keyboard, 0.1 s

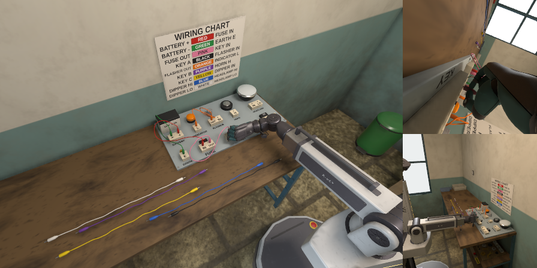R 110 786 682, -74 35 57, -61 1 -79, 0, tips 17 38 104, 19 56 103, 7 33 70, -8 29 64, -17 30 57. Base. Camera 841, -2 76 65, 100 3 0

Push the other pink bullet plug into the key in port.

> f2
